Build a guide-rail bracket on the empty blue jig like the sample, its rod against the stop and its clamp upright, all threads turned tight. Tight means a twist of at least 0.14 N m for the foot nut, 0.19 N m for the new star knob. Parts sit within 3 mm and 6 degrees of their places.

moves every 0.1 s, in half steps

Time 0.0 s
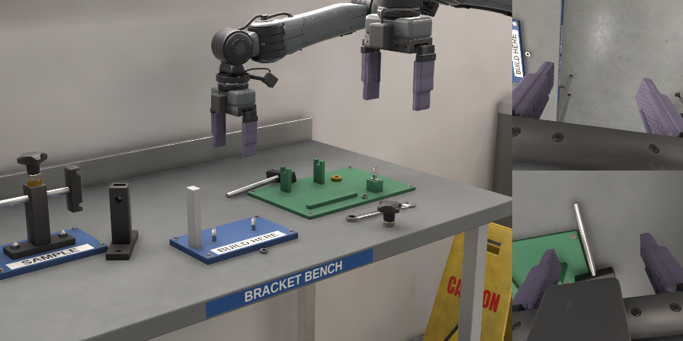C516 R491618678500600500438500578094e570548721 L558570568500600500562500422094e631535616

hold
B500504500
B500516500
B500531500
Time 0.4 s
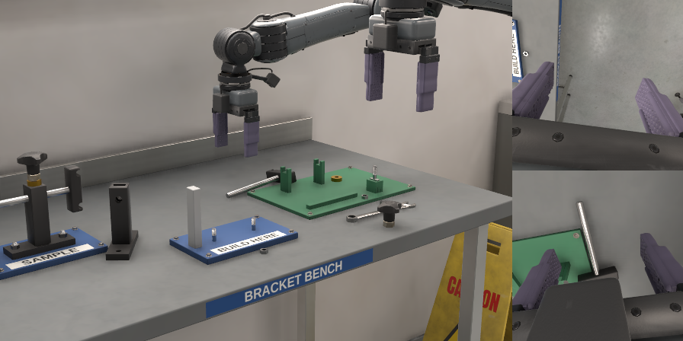C516 R493617676500600500438500578094e571548719 L560570565500600500562500422094e633535614

B500544500
B500553500
B500557500
B500555499
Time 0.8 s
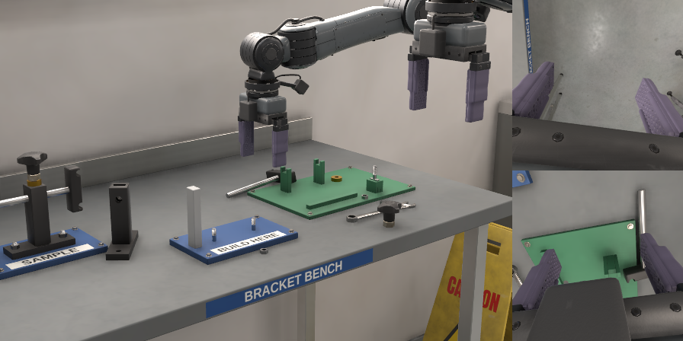C516 R508618656500600500438500578094e585548702 L575569546500600500562500422094e646535597

B500549499
B500540500
B500527500
B500511500
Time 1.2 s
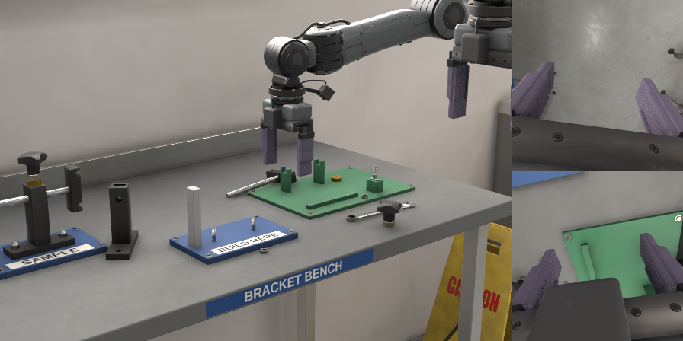C516 R519618644500600500438500578094e596548688 L585569534500600500562500422094e657535582

hold
hold
hold
hold
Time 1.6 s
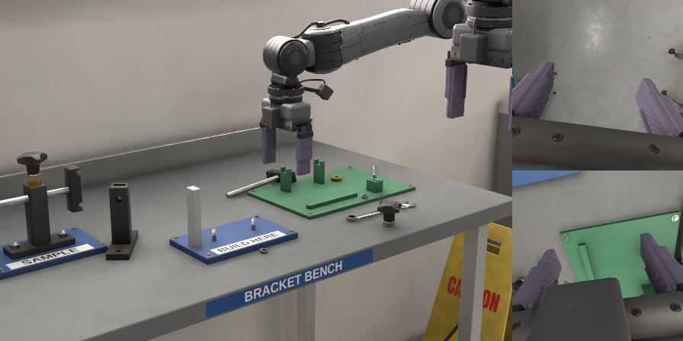C516 R518618645500600500438500578094e596548688 L584570535500600500562500422094e657535582

hold
hold
B500500499
B500500494
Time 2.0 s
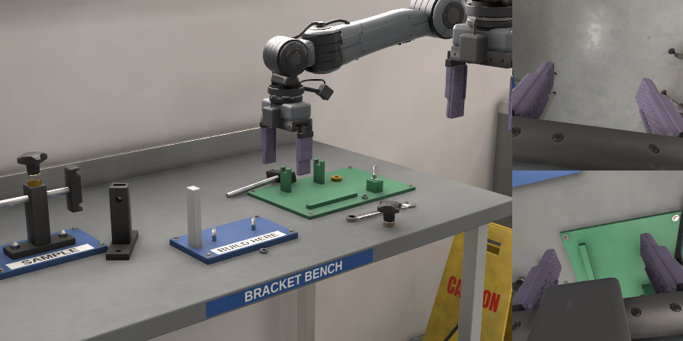C516 R518618645500600500438500579094e596548688 L584569535500600500562500421094e657535582

B501501487
B502502479
B503502471
B503502464
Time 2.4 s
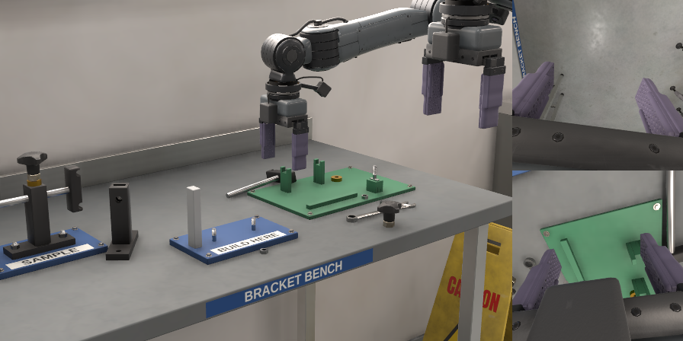C516 R516618656500600500444500583094e598548692 L574569541500600500556500417094e652535583

B503503458
B504503452
B504503446
B505504440
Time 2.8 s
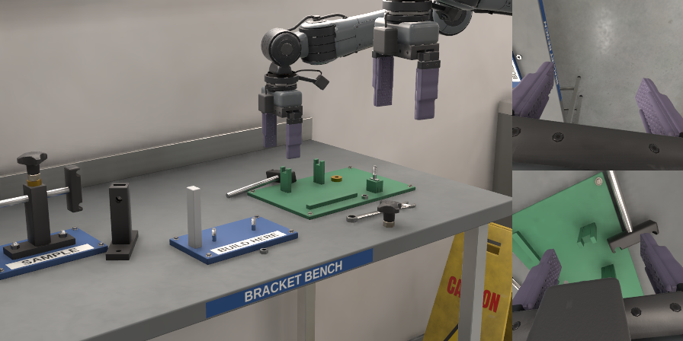C516 R516617679500600500457500590094e602548701 L556569556500600500543500410094e640535586

B505504435
B506504431
B506504427
B506505423
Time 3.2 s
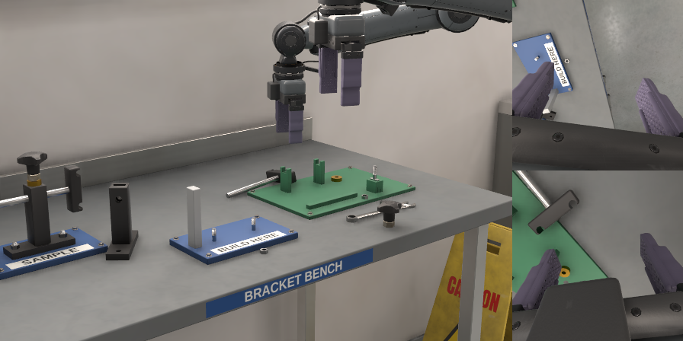C516 R522617710500600500478500598094e610548713 L534569582500600500522500402094e623535592

B506505421
B506505419
B507505418
B507505418
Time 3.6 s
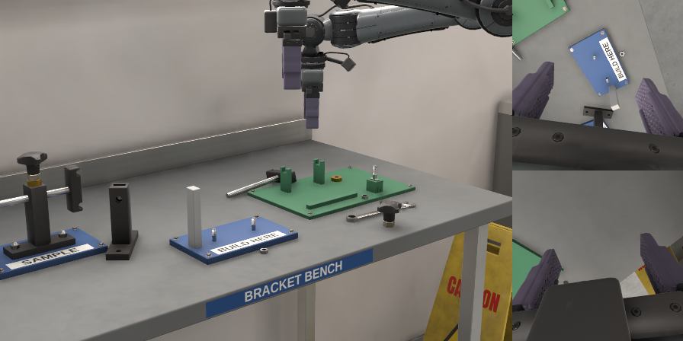C516 R537617744500600500503500600094e623548725 L517570617500600500497500400094e606535605

B507505418
B507505418
B506505419
B506505421
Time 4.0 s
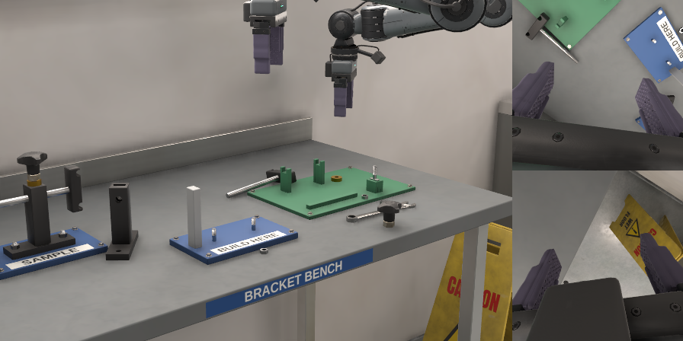C516 R560617773500600500527500596094e638548733 L509569655500600500472500404094e592535621

B506504424
B506504428
B506504432
B505504437
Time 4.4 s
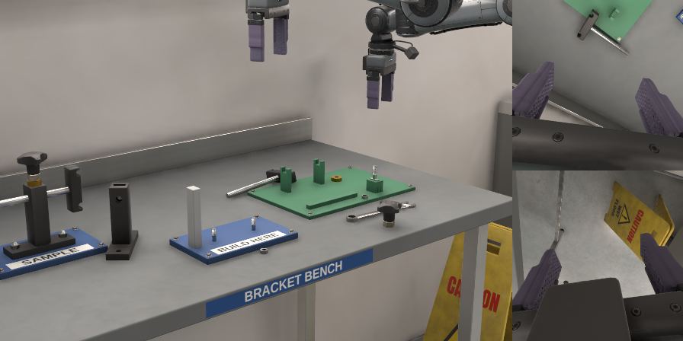C516 R585617793500600500548500588094e654548737 L510570689500600500452500412094e583535638

B505504442
B504503447
B504503453
B503503459
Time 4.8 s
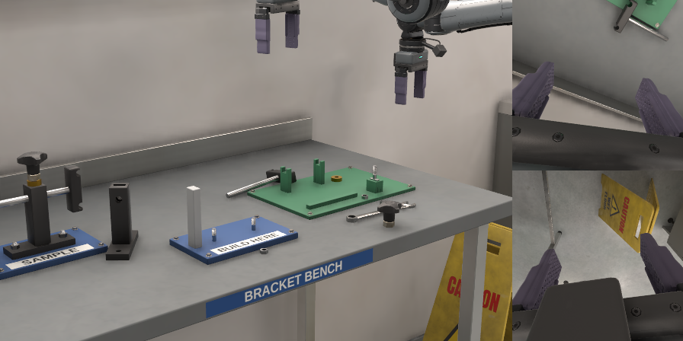C516 R606617804500600500561500579094e665548738 L515570712500600500439500421094e580535652

B503502466
B502502473
B501501481
B501501488
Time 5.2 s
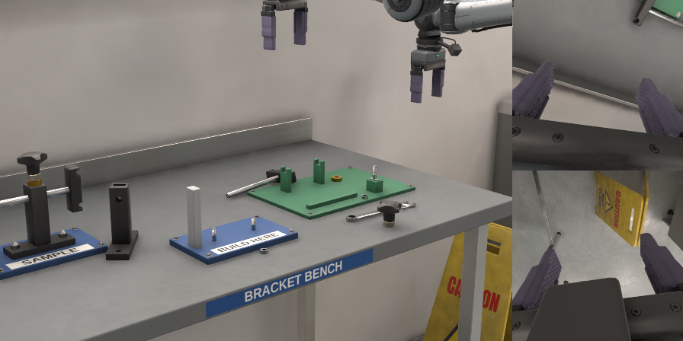C516 R616618808500600500567500575094e671548737 L519570723500600500433500425094e578535659

hold
hold
hold
hold
hold
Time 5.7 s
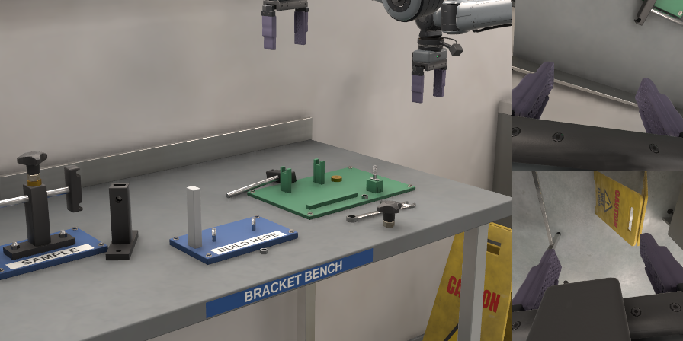C516 R616618808500600500567500574094e672548737 L519570724500600500433500426094e578535660

hold
R500504500 L500504500
R500518500e500518500 L500518500e500518500
R500534500e500536500 L500534500e500536500
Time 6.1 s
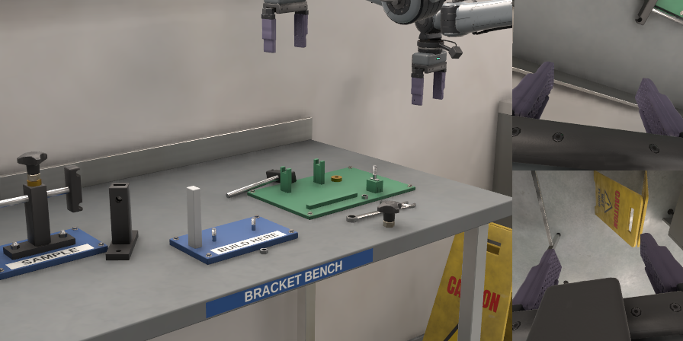C516 R616620808500600500567500574094e672549738 L519572724500600500433500426094e578536659

R502544499e500544500 L502544499e500544500
R500542500e500542500 L500542500e500542500
R498532501e500538500 L500534500e500538500
R500518500e500524500 L500518500e501522502
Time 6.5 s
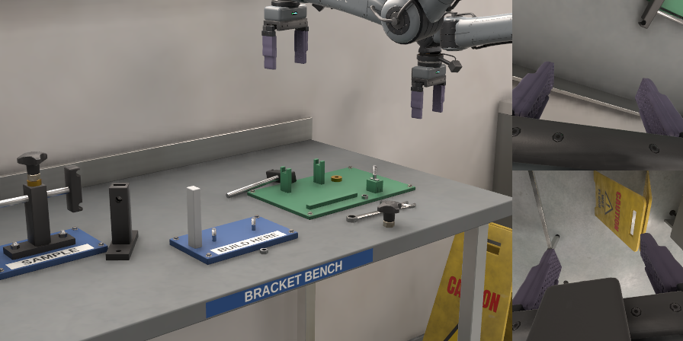C516 R616629808500600500567500574094e672558738 L519581723500600500433500426094e578546659

R500504500
L498498501
hold
hold
hold
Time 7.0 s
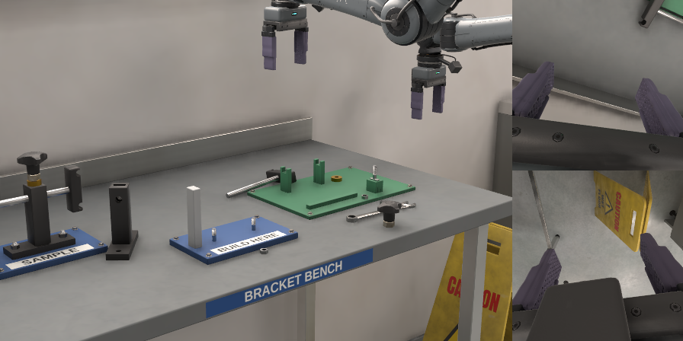C516 R616629808500600500567500574094e672559737 L519581724500600500433500426094e578546660

L495504496
L476510480499504503500
L446522453500508504500
L415534418500510504500
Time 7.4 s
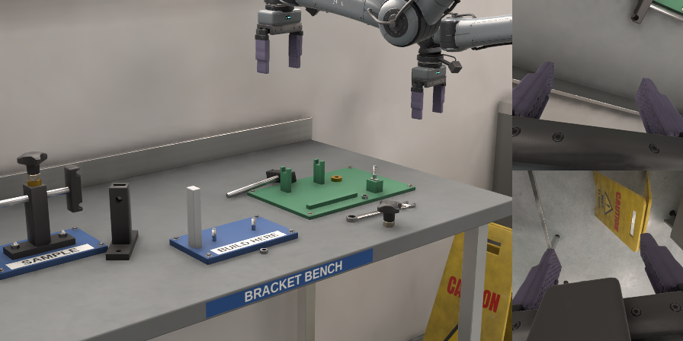C516 R617629808500600500567500574094e672559737 L513583719498600500431499428094e576547657

L389546378500510504500
L371554333501508506500
L363552293502508508500
L361538264501508513500
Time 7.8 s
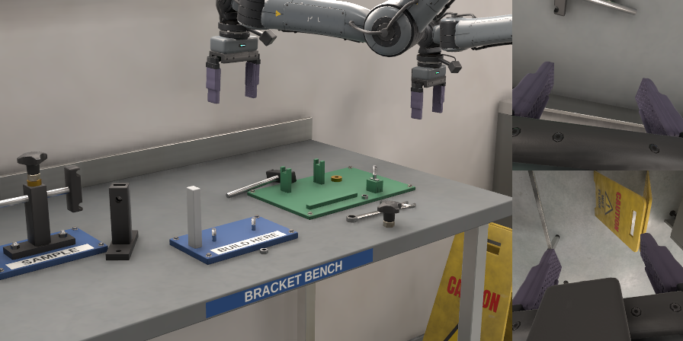C516 R616629808500600500567500574094e672559737 L487594684494600501426497433094e566549640

L371518249499508517500e465506385
L386496246498510520500e472500388
L405480258495510522500e477492397
L424466286493508523500
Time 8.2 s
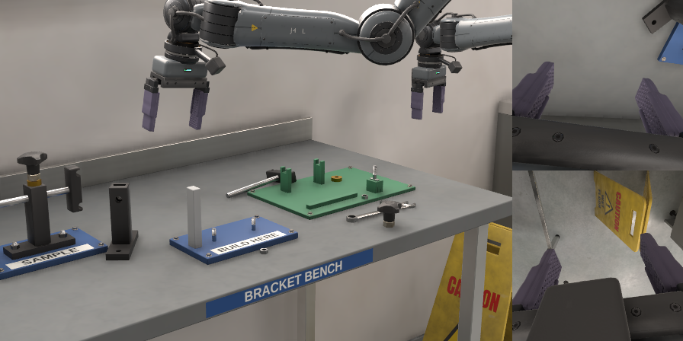C516 R616629808500600500567500574094e672559737 L461594630481598501423486438094e559549616

L444460323492506521500
L463464370493506516500
L481476423494504509500
L493490469
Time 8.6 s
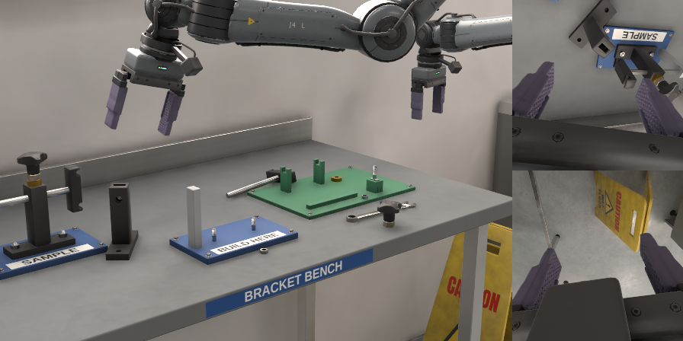C516 R616629808500600500567500574094e672559737 L453587600470595498422474443094e557546603

L499500494
hold
hold
L494508501493532492494
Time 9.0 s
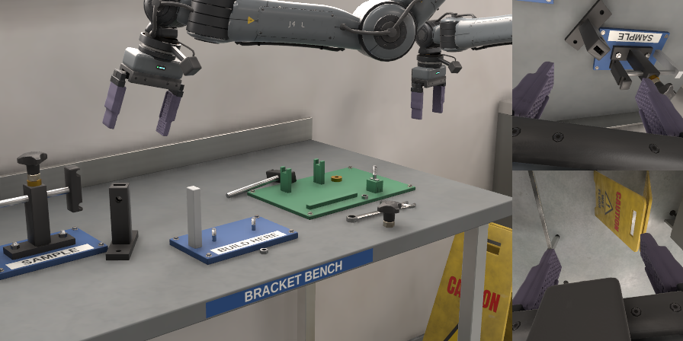C516 R616629808500600500567500574094e672559737 L452587599470595497422473443094e557545603

L488516500483566484481
L485514498479578485500e457448484
L486514497477578486474e462450483
L491516496475578489500
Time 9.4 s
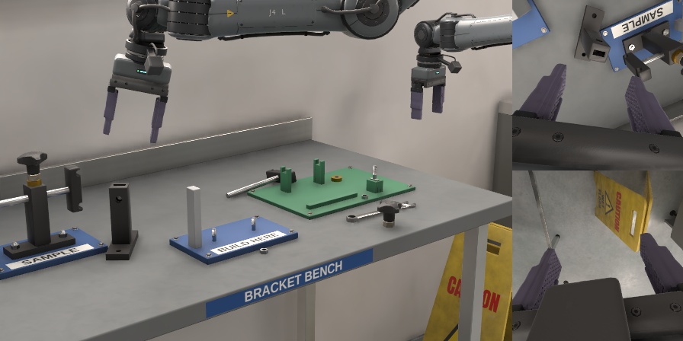C516 R616629808500600500567500574094e672559737 L450590599479598496402479495064e548535599

L490514495474578495489
L489514497473578498500
L489516497473578502497
L489516497474578507500
